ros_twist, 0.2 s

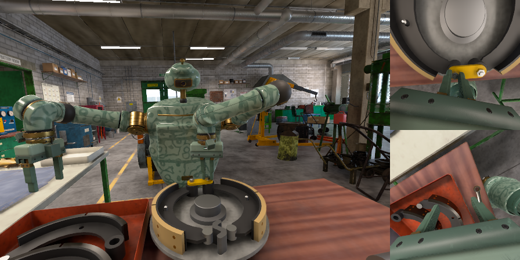R 510 -413 153, -1 -1 -100, -99 14 1, 74. L 431 78 108, 0 0 -100, -21 -98 0, 17. Base. Camera 1040 13 358, -99 4 -14, 5 100 -4

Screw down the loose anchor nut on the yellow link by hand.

right_twist: {linear: {x: 0.000, y: 0.000, z: 0.000}, angular: {x: 0.00, y: 0.00, z: 0.00}}
right_gripper: {position: 0.074}
left_twist: {linear: {x: 0.000, y: 0.000, z: 0.000}, angular: {x: 0.01, y: 0.00, z: -0.83}}
left_gripper: {position: 0.027}
cmd_vel: {linear: {x: 0.000, y: 0.000}, angular: {z: 0.00}}
